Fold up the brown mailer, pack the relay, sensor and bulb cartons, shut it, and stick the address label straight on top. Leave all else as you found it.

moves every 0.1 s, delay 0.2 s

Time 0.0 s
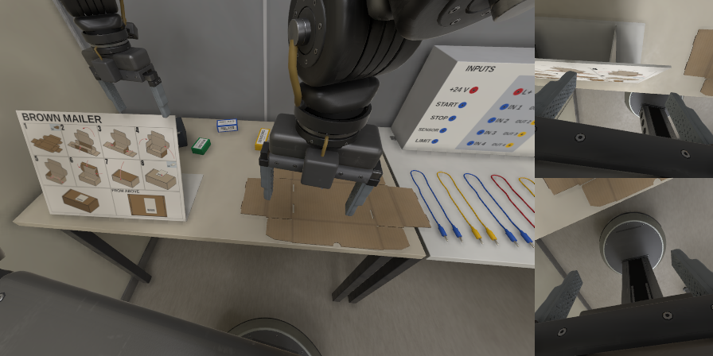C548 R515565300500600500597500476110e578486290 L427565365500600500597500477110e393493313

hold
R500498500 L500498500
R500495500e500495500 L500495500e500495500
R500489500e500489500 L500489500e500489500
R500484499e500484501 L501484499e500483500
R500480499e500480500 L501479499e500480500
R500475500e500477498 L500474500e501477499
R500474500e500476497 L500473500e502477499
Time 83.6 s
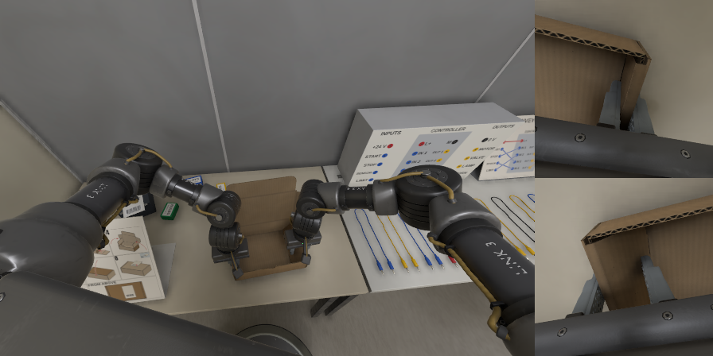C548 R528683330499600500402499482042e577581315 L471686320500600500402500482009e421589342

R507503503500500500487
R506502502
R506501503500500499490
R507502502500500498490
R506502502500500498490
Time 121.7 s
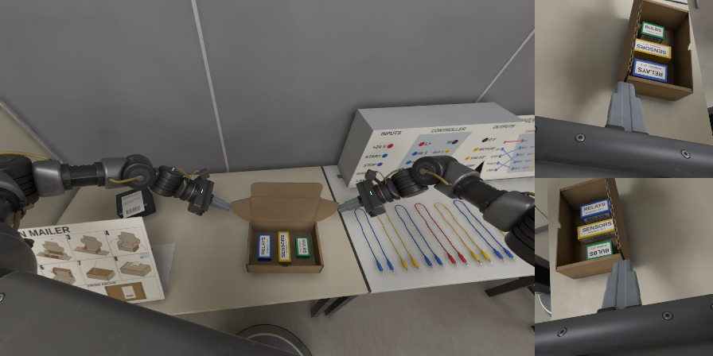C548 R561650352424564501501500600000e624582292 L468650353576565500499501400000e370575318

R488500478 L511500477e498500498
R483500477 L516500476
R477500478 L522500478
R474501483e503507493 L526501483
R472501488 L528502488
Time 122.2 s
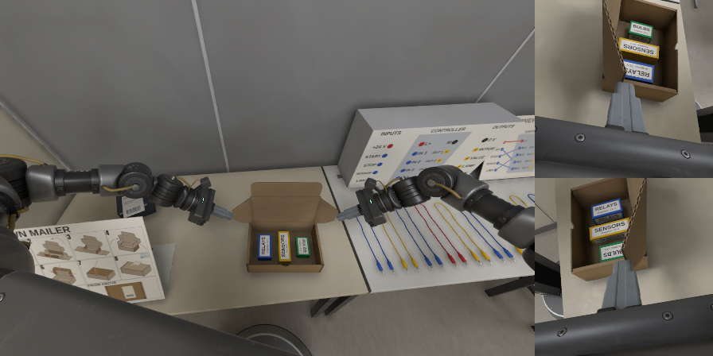C548 R558650343424565501502500600000e630586285 L471650344576565500499501400000e369575317

R472501493 L528502493
R473500498 L528501498
R488500500 L514500501
R511500500 L491499501
R528500502 L473499503
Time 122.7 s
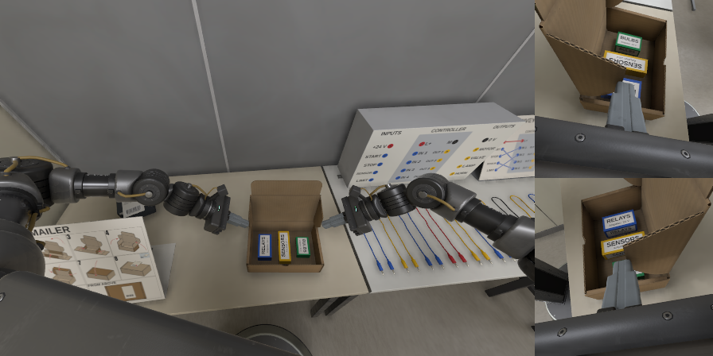C548 R544650337423564501501500600000e628589284 L485650337576565500499500400000e376580322

R530500506 L469499506
R526500510 L472500510
R523500511 L476501512
R515500515500500500530 L485501515500500500530
R507500521 L493500520e503495505
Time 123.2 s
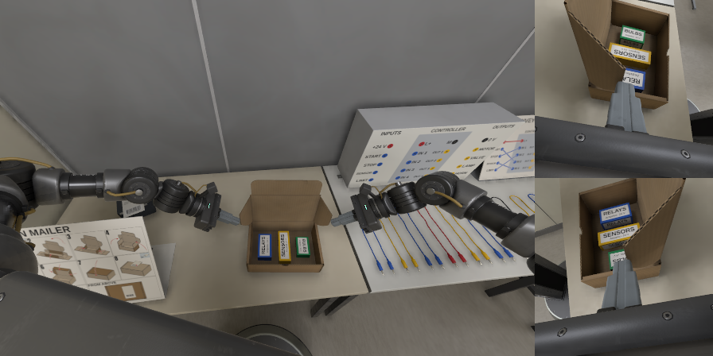C548 R554650340423564501501500600000e631587284 L475650340577564500499501400000e370577317

R502500519 L499499519e506496508
R500500511 L500500512
R500501503500500499500
hold
hold
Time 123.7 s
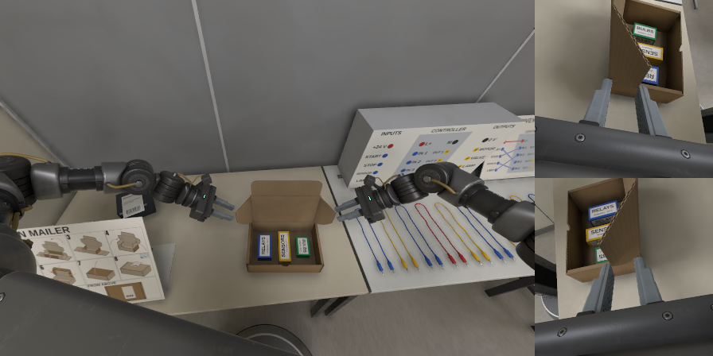C548 R558650347423564501501500600030e627584288 L471650348577564499499501400030e370575318

hold
L500500500
hold
hold
hold
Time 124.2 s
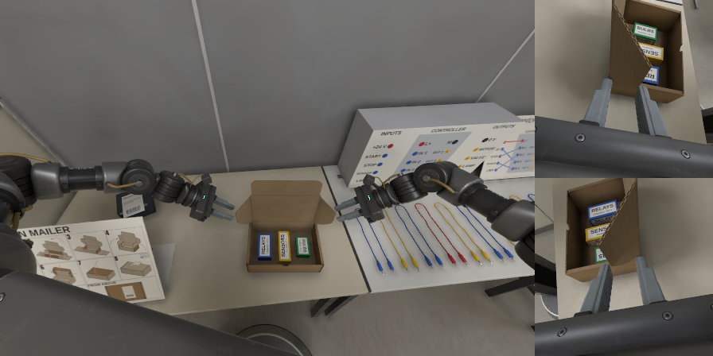C548 R558650347423564501501500600030e627584289 L471650348577564500499501400030e370575318

hold
R493500508500500500512 L508500507499499500512
R486500514500499500523 L516500513499499500523
R480500510 L521500509
R477501500500500500512 L523501500500500500521
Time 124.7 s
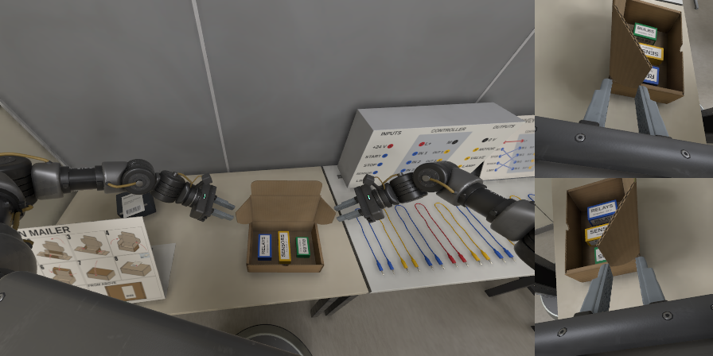C548 R558650349423564501501500600034e626584290 L472650349576564500500500400030e371576319

R474500495 L526500495
R472499497 L528499496
R472499501 L528499500
R473501504500500500492 L526500504500500500492
R477501506 L523500507e519503513
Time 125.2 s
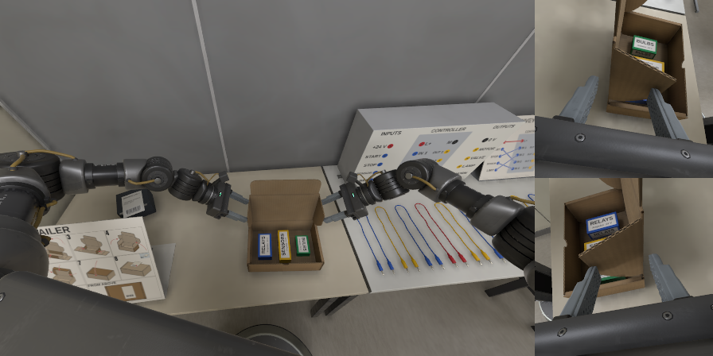C548 R545650350423564500500500600061e620586294 L484650350576564500500500400061e379579325

R481500507500500500475 L519500507500499500473e516501511
R485499507 L515500508
R487499508501500500461 L512499508500500500460
L507499505500500499466
R496500502 L504501501500500500500
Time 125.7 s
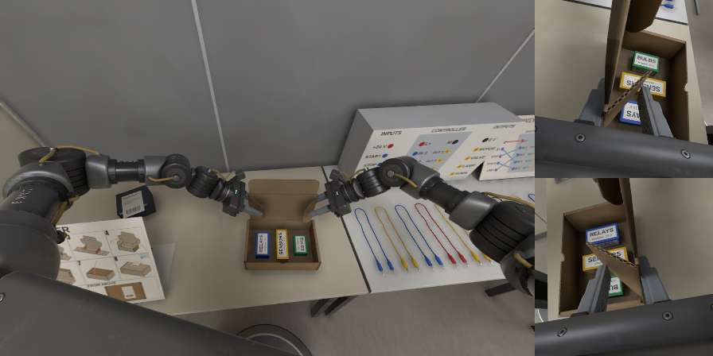C548 R534650353423564500500500600035e613588298 L495650353576565500500500400034e388581331

hold
L501500501
hold
R500500499500501501500
hold
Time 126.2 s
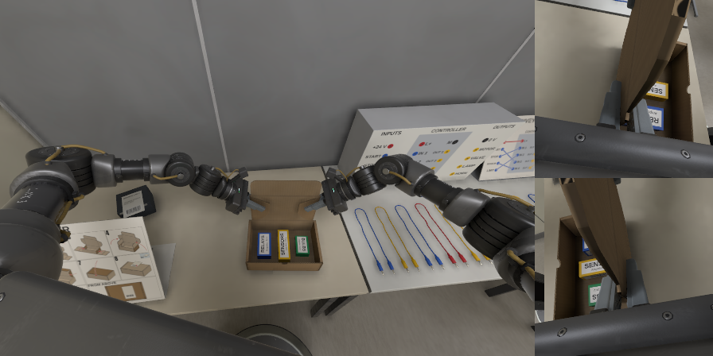C548 R533650354424565500500500600008e611588299 L497650354577564499499500400009e390581332

R500500499500501501520 L500501500500498501519
R503500496 L496501497
R509500493500501500540 L490500494500498501538
R519501490500500500530 L481500491
R528500490500500500522 L472500489500500500515
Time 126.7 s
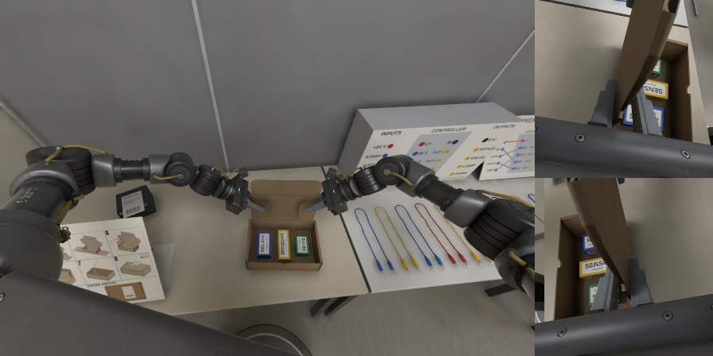C548 R533650353423564500500500600021e612588298 L497650354577564499499500400027e389581331

R537500492 L462500492
R542501492500500499500 L457496496500500501500
R534512477500500493500 L467477502501500505500
R520523460500500486477e524500477 L481455507502500508492e486463500
R503533459500500482500 L490442510503499511500
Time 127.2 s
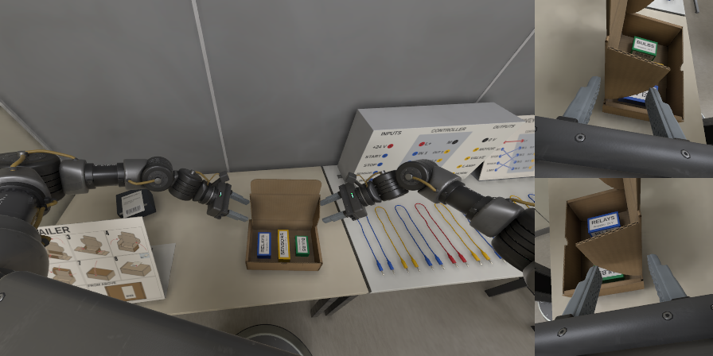C548 R549650349424565501500499600057e622586292 L481649350576565500500500400056e377578323

R492535470500500482460 L494440510503499512483
R483534485499500484460 L504444510503499513500
R481528496499500488460 L518450510503500513490
R487521501500500493500 L535458508503500512500
R497515500 L548465505503499512491e561461538
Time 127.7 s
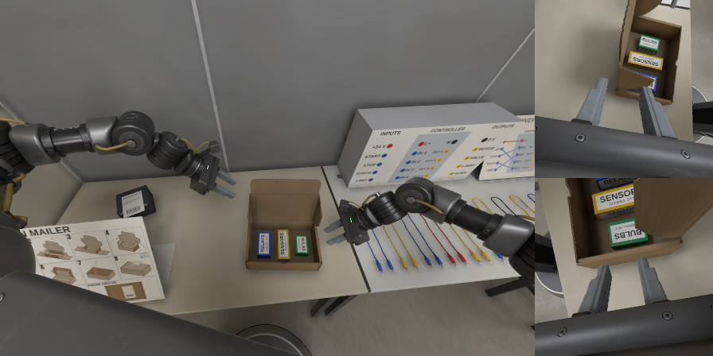C548 R550665334445583501501500600026e625590288 L475623355564577505501505400039e375559327

R502510500 L557476502503499513500
R502507499 L560485500503499513480
R500506500 L560495500503499512500
R500507500 L555502501503499510500
L540512501502500507500
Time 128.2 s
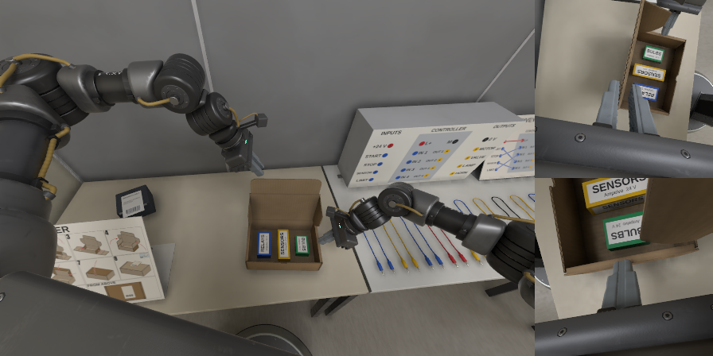C548 R546672334450586501500499600000e620593290 L499607357545589509501510401006e406541344

R500507500 L525519502502500505500
L510516502
hold
hold
hold
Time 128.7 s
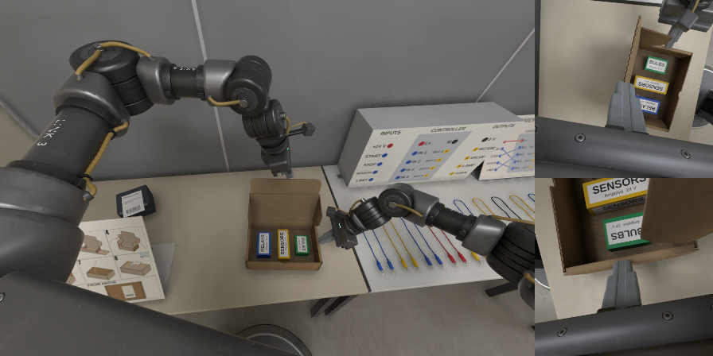C548 R546673334449586501500499600000e620593290 L517612357534593513500514401000e433540349

R501507500
R500507500
hold
L500501503
hold
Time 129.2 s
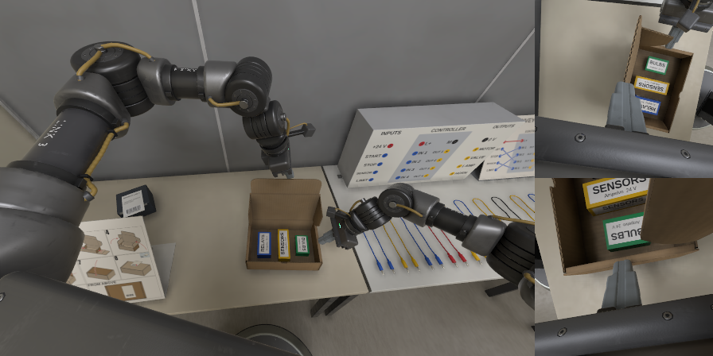C548 R547673334449586501500499600000e620593290 L517612357534593513500514401000e433540349

L500501503
hold
hold
hold
L500505503
